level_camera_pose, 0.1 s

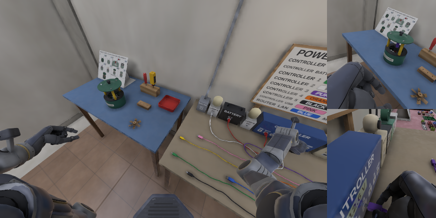R 759 629 317, 31 84 45, 82 0 -57, 1, tips 15 35 124, 16 57 125, 7 45 64, -10 43 56, -22 41 51. L -382 411 248, 56 70 45, 62 0 -78, 9, tips 15 -30 124, 15 -64 126, 7 -44 74, -10 -40 66, -21 -39 59. Base. Head 0 46. Camera 672, 0 72 70, 100 0 0
R690657329531584545582500443001t500500500i500500500m500500500r500500500l500500500 L405603312556570545562500422009t500500500i500500500m500500500r500500500l500500500 B500500500 E500500

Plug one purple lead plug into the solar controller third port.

R690657330532583544581500441000t503523491i504477490l501499500 Lt501500500
